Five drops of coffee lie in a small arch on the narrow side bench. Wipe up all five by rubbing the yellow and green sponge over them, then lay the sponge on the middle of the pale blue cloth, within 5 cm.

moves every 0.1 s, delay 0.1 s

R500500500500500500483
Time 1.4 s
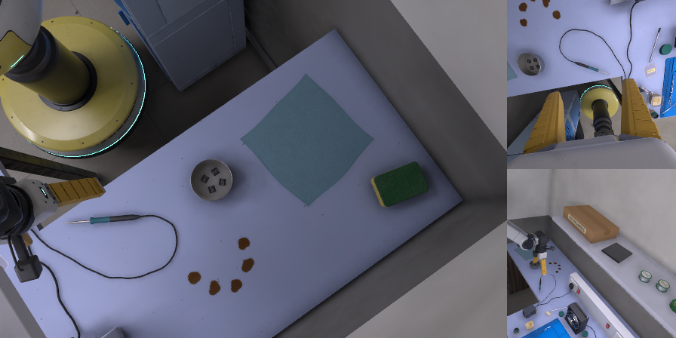C584 R419686253500600500418500443111e370560323

R511501501499498499500
R529501503498495497500
R544502504497492496500
R553503504496489494500
R555503505496488493500
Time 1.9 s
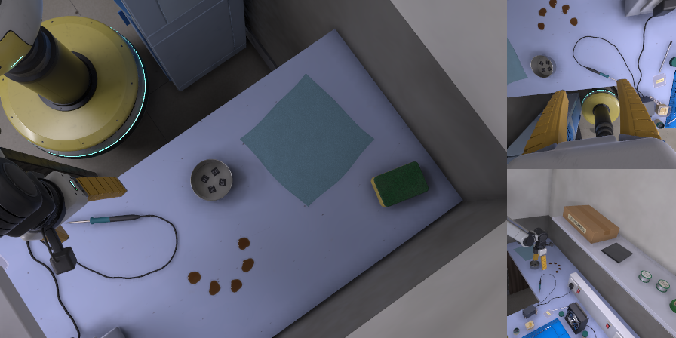C584 R436687254505600496425501434094e376562322

R556502505495486492500
R558502505494485491500
R557502505494485491500
R554502504495485491500
R554502504495484491500
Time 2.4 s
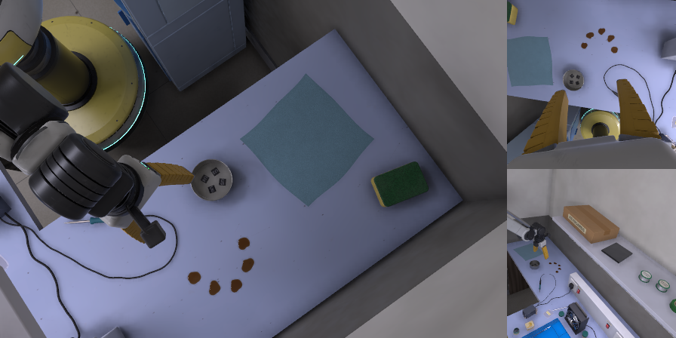C584 R466688256520597490445503416094e386566321

R553502504494484490500
R552502505494484490500
R552502505494484490500
R551502504494484491500
R551502504494484491500
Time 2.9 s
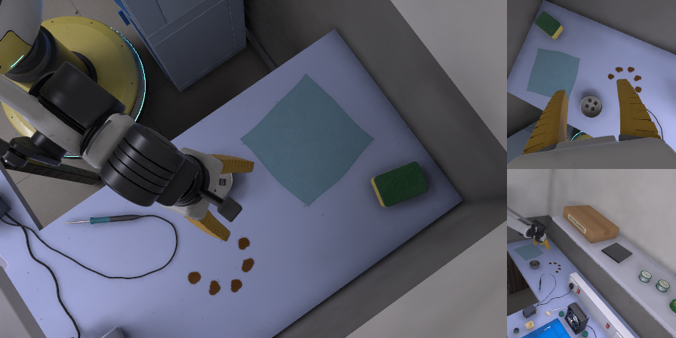C584 R494689258538592488472499404094e397573319

R551502504494484491500
R552502505494484490500
R553501504494484490500
R554502504494485491500
R555502505495485491500
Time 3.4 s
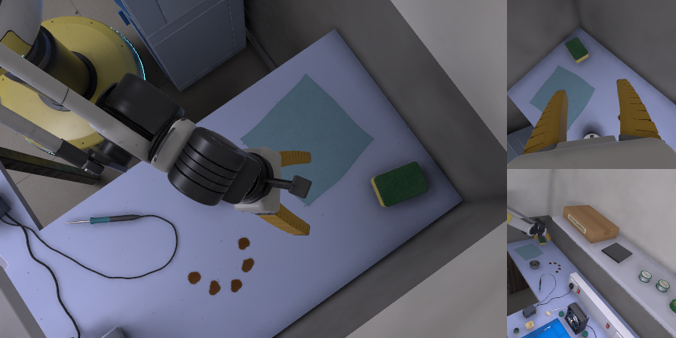C584 R523691260554584492501490400094e409583316

R555502505495485491500
R556502505495486492500
R552502504495489493500
R549502504496490493500
R542501503497493494500
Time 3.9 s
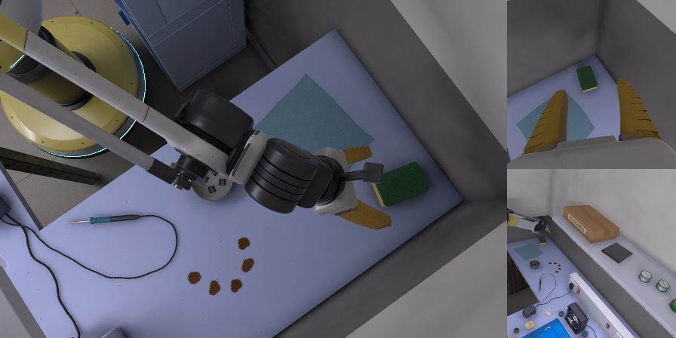C584 R551692263564576500523481404094e421601313

R537501502498495496500
R530501503499497497500
R523501502
R515500500
R507500499
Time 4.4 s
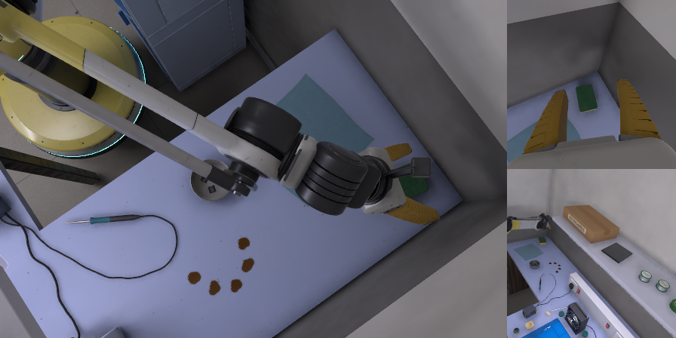C584 R566693264567574502527479406094e428615312

hold
hold
R499501500
R499505500e500504500
R500513500e500513500
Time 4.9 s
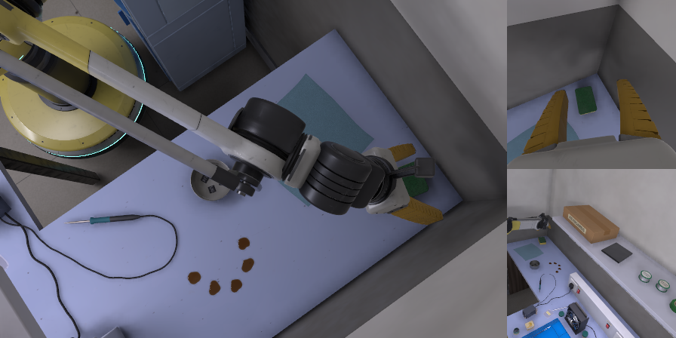C584 R566693264568574502526478406094e428615312

R500521500e500520500
R500525500e501523500
R500526500e501525500
R500524499e501524500
R500523500e500523500
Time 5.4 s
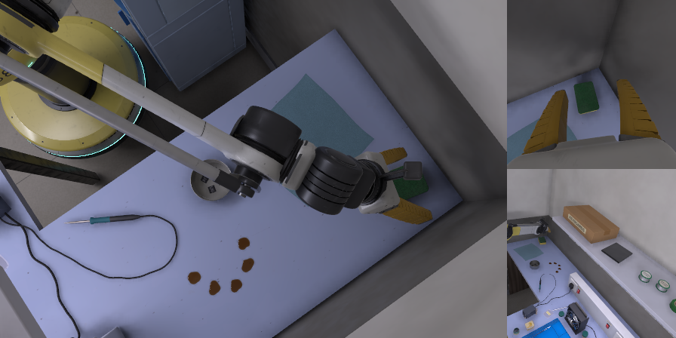C584 R566706264568574502526478406094e429628312

R500523500e500523500
R500520500e500521500
R500512500e499516501
hold
R500500500
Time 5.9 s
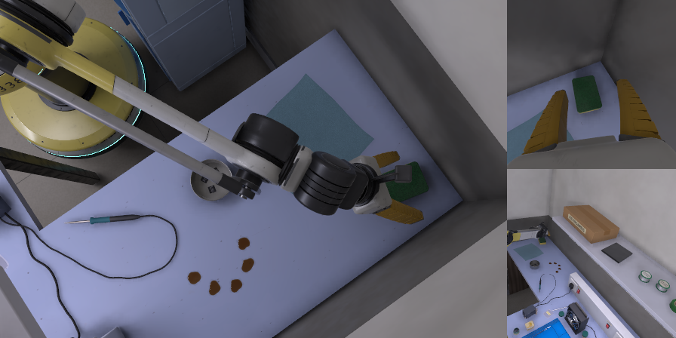C584 R566714264567574502526478406094e428637312

hold
hold
hold
R499510503500500502500
R499520506501499505500
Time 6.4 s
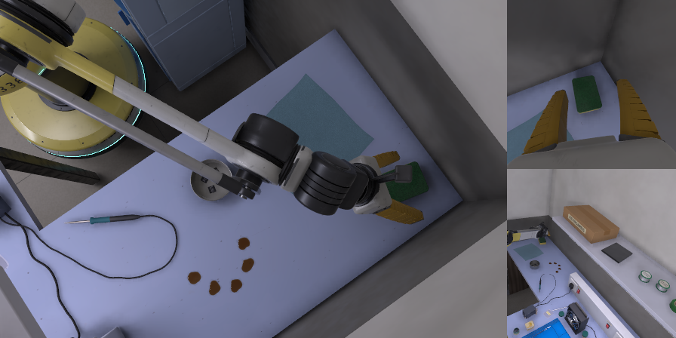C584 R566717265566575502527479406094e429638312

R501525506501499505500
R503525504501499504500
R504523502
R505519501500500501500
R504514501
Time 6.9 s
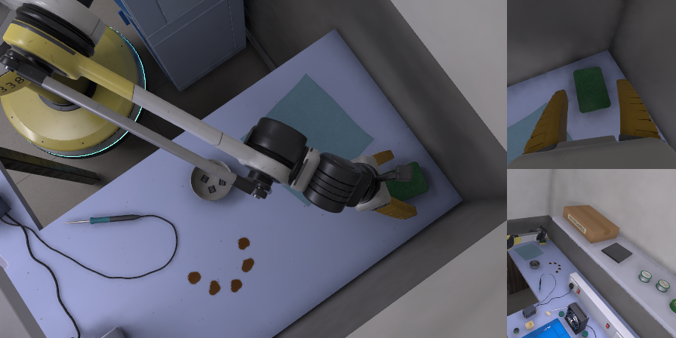C584 R567728266562578504529481406094e432649312

R503509501500500500460
R502506500500500500460
R501503500500500500460
hold
R500500500500500500464
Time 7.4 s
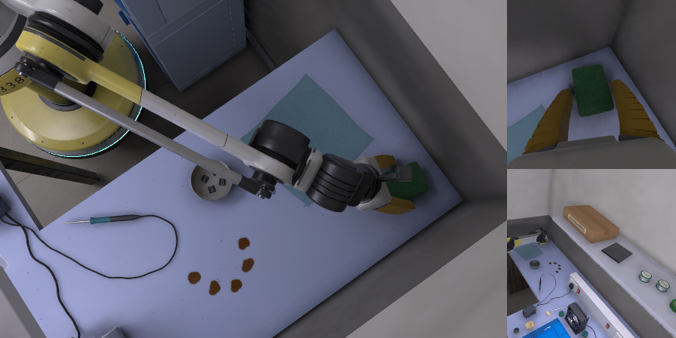C584 R568731266562578504529482406057e433652312

hold
hold
R500501500
hold
hold
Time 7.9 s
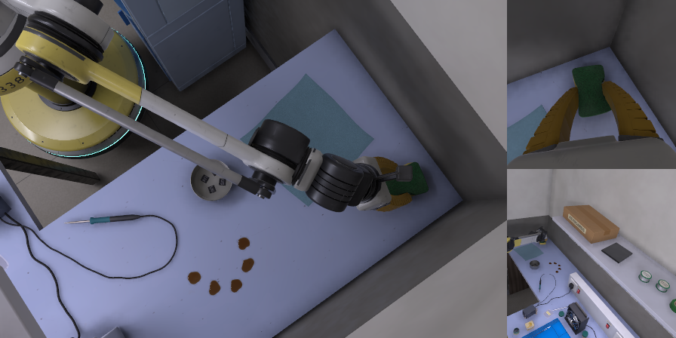C584 R568731266562578504529481406043e433652312

hold
R496488498
R491476496
R482468492500502500500
R474469487500505500500
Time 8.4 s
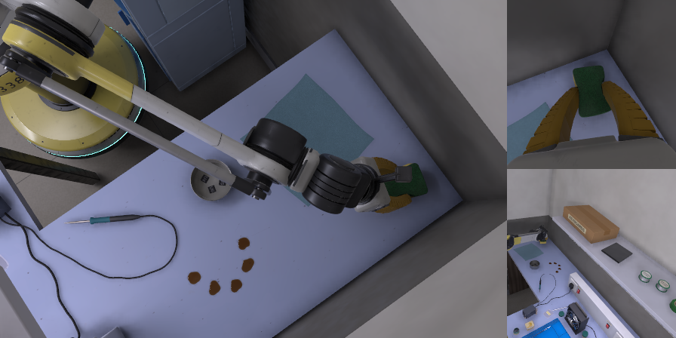C584 R564723265562578503528481406043e430642312

R463478482500508500500
R456489479500510501500
R453496477500511501500
R453499477500513501500
R452500476500514501500
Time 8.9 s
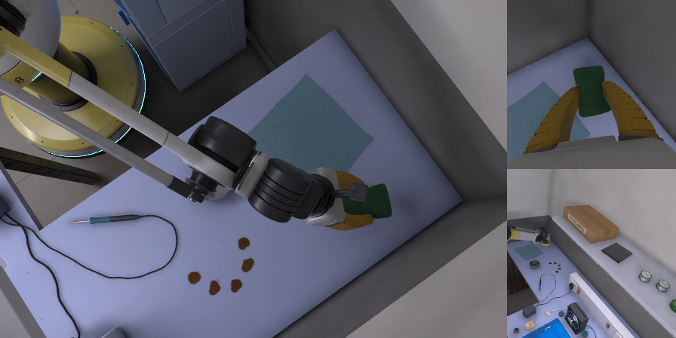C584 R541716254562578491509481402043e418619311

R453500476500514501500
R453501477500515501500
R451501476500516501500
R451500476500516501500
R452500476500516501500
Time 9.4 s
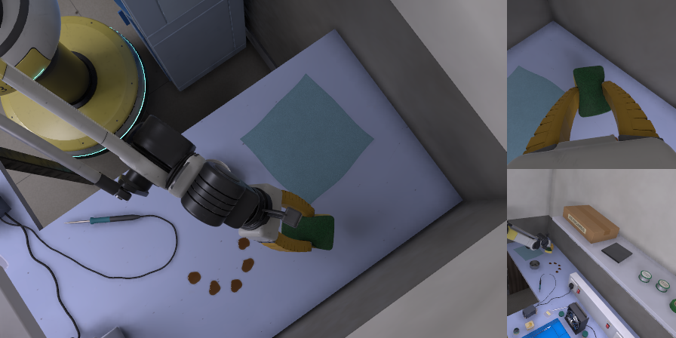C584 R515716242557578474482481403043e407607311

R452501476500516501500
R451501476500516501500
R452501476500515501500
R452501476500514501500
R454505477500513501500
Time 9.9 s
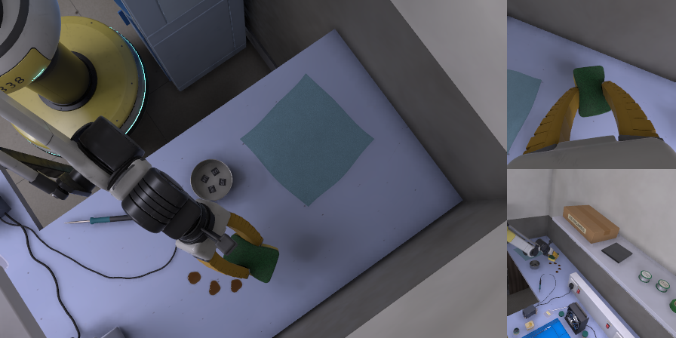C584 R489716230549578460457482412043e397600310

R455509478500512501500
R461512481500511501500
R468515484500509501500
R473516486500507501500
R479514489500505501500
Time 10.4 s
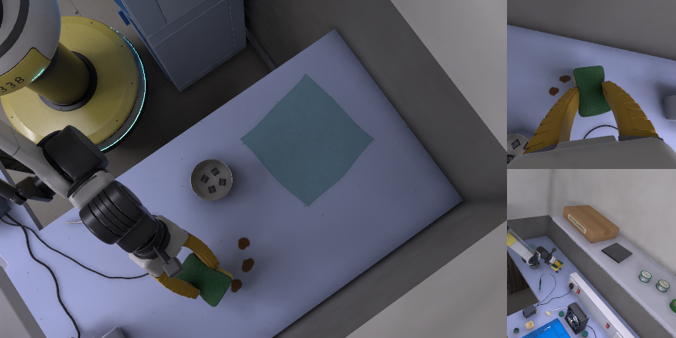C584 R469723221541578452442482421043e393600306

R488508494
R496503498
hold
hold
R501509500
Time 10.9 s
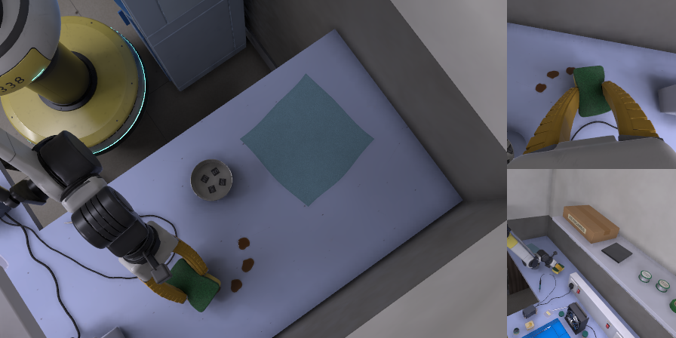C584 R466725219539578451440481422043e393601304

R500517500
R500519500
R502514500
R510508497
R518504493
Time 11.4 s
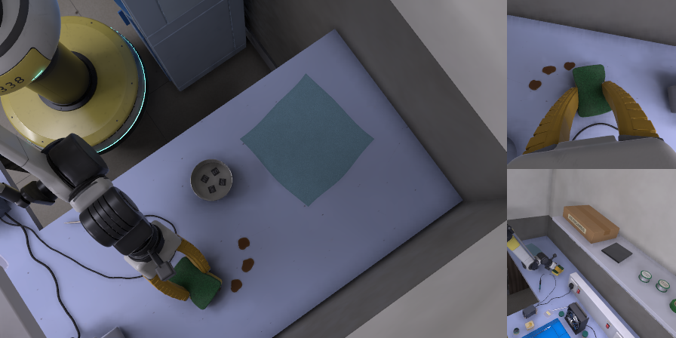C584 R467732219539578451440481422043e397606301

R524502493
R526502494
R527502497
R528502501
R527502506
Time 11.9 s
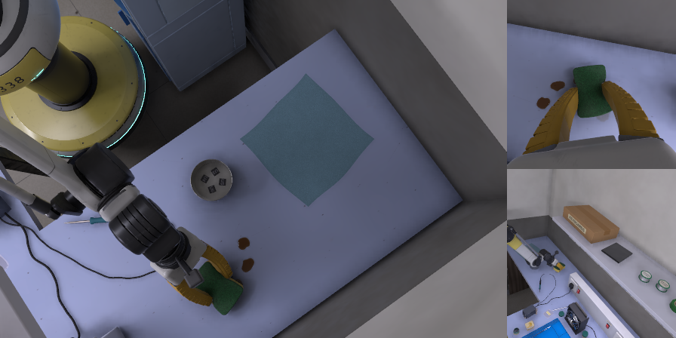C584 R480732217539579452440481422043e402610301

R525502510
R522502515
R518502519
R514502522
R511502524
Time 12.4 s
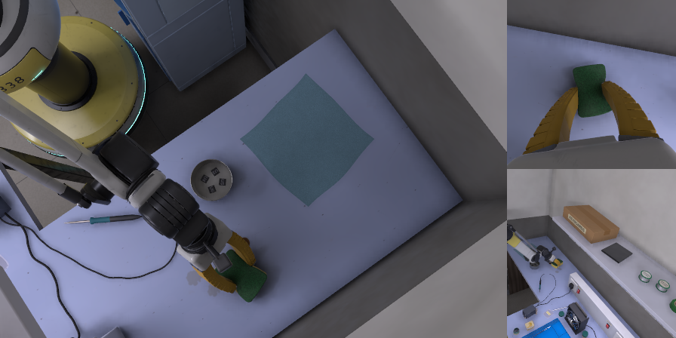C584 R490732226539578451440481422042e407611305

R506502525
R503502526
R501502526
R501501524
R501492516
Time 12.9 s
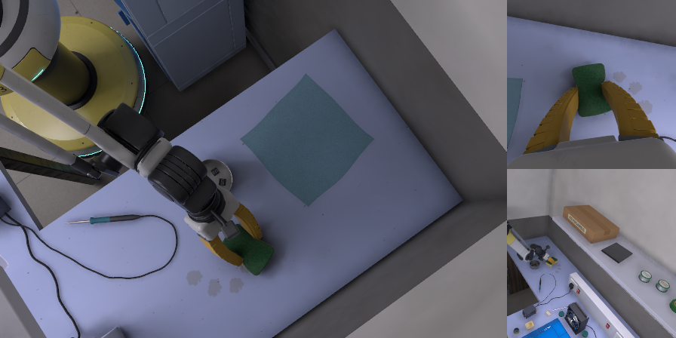C584 R492732238539578451440481422043e409608311

R503482510
R504475509
R506472510
R508474512
R508477512
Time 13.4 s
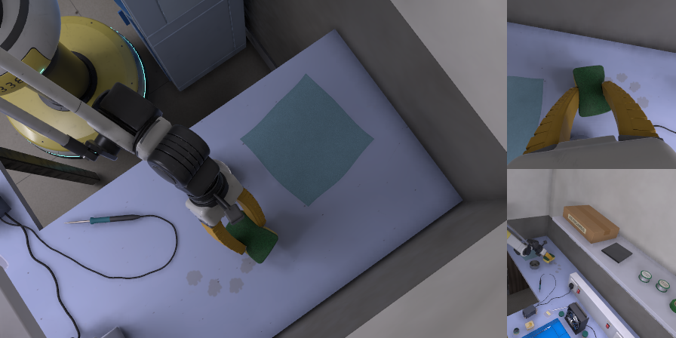C584 R495718244539579452440481422043e404600318

R505487508
hold
hold
hold
R508500514
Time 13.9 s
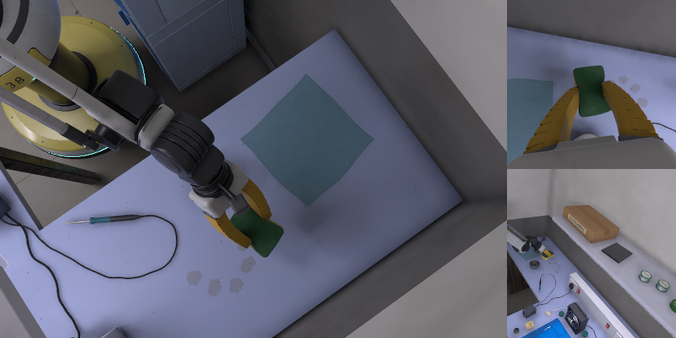C584 R496716246539578451440481422043e403599320

R517500528
R523500538
R526500541
R528500544
R529500545
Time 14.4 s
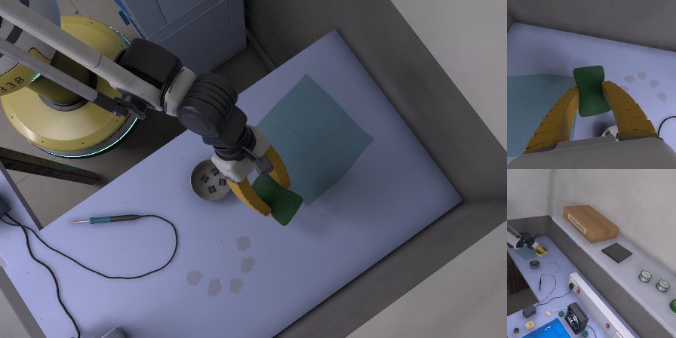C584 R510716267539578451440481422043e409600328

R528500545
R526501543
R524503539
R520507532
R514515523
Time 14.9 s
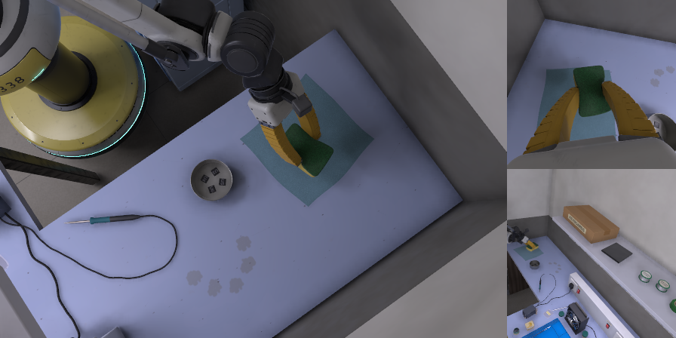C584 R522718286539578451440481422043e416603337

R508523513
R504525506
R501522502
R500517500
R500513500
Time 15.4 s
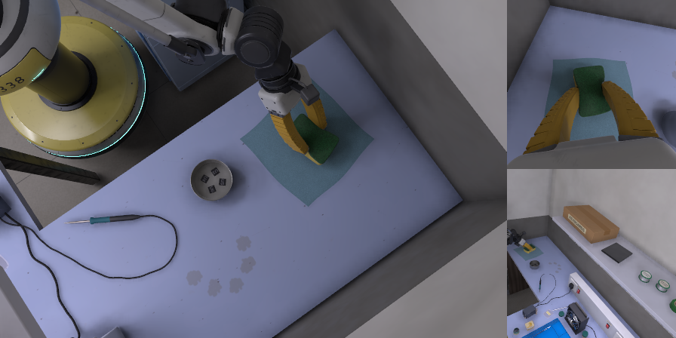C584 R524729290539578451440481422043e422611338

R500507500
hold
hold
hold
R500500500500500500535
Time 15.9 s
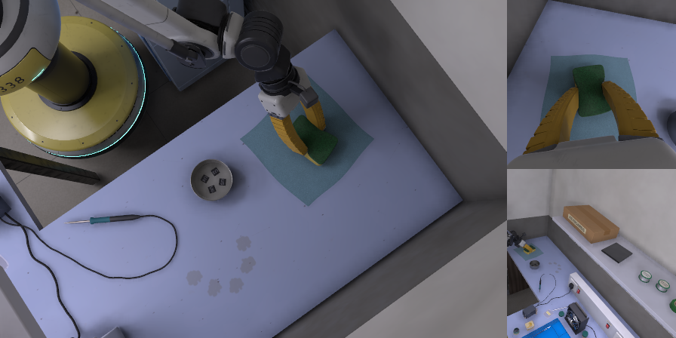C584 R524731290539578451440481422043e423612338

hold
hold
hold
hold
hold
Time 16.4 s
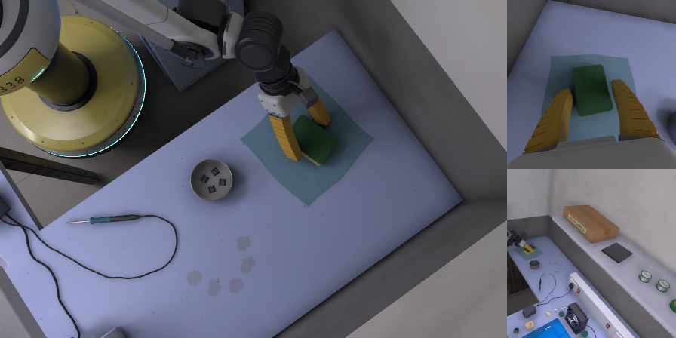C584 R524731290539578451440481422079e423612338

R500495500500500500516
R499487501
R497479503
R497472504
R497468504
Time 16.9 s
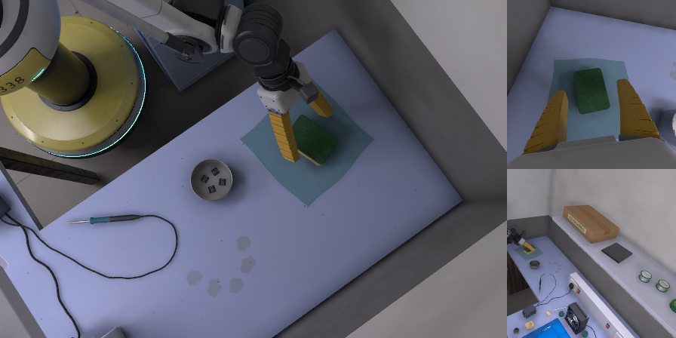C584 R524722291539578452440481422095e419606339

R497465504
R497465503
R497467503
R498476503
R499489502
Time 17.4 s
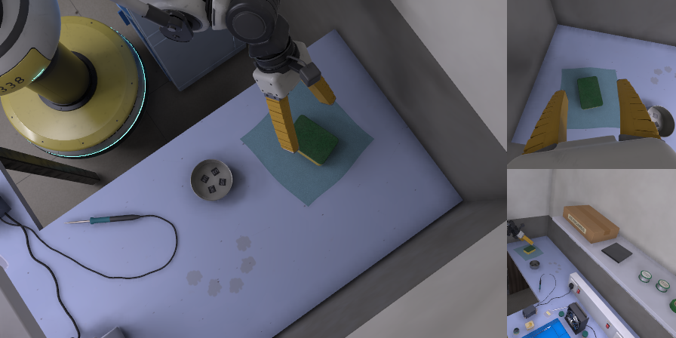C584 R522705293539579452440481422095e409597341

hold
hold
hold
hold
hold
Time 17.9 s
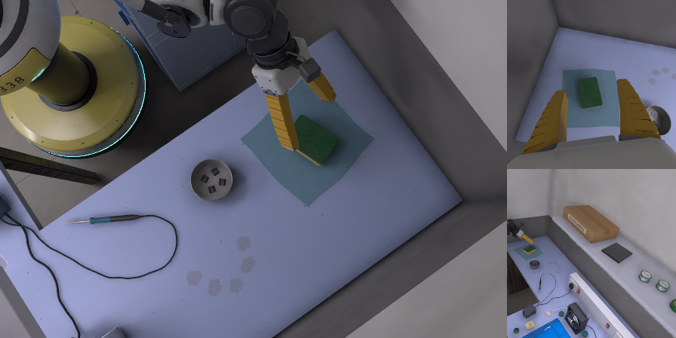C584 R522705293539578451440481422095e409596342

hold
hold
hold
hold
hold
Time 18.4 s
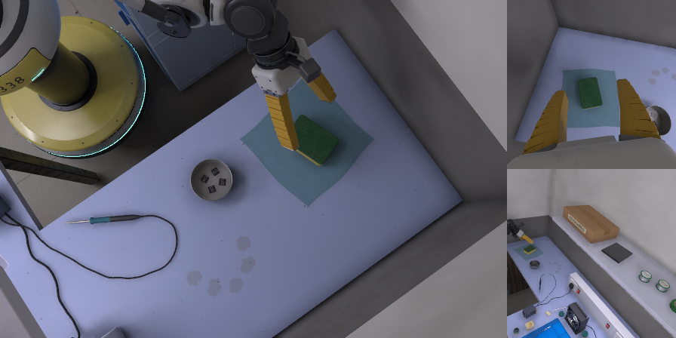C584 R522705293539578451440481422095e409596342

hold
hold
hold
hold
hold
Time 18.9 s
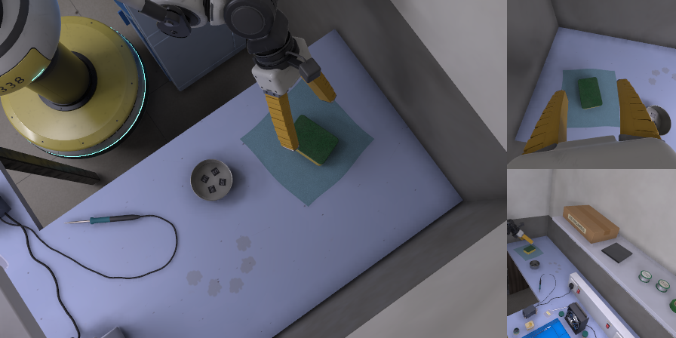C584 R522705293539578451440481422095e409596342

done
